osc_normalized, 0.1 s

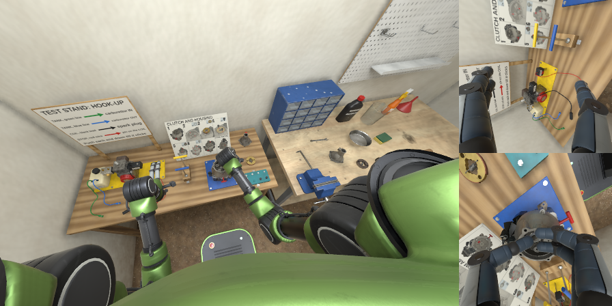R 527 -96 995, 4 4 -100, -89 46 -1, 3, tips 0 -12 129, 12 8 130, -12 8 130. L 447 248 1147, 76 5 -64, -64 -4 -76, 126, tips 0 75 145, 12 -74 147, -12 -74 147. Base. Head -12 58. Camera 100 -14 1834, 52 -11 -85, -21 -98 0

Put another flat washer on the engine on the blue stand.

[0.040, 0.075, -0.002, 0.005, -0.015, 0.112, 0.99, 0.000, 0.000, 0.000, 0.000, 0.000, 0.000, 0.000, 0.000, 0.000, 0.000, 0.000, 0.000, 0.000, 0.000, 0.000, -1.00, 0.000, 0.000, 0.000, 0.000, 0.000, 0.000, 0.000, 0.000, 0.000, 0.000, 0.000, 0.000, 0.000, 0.000]
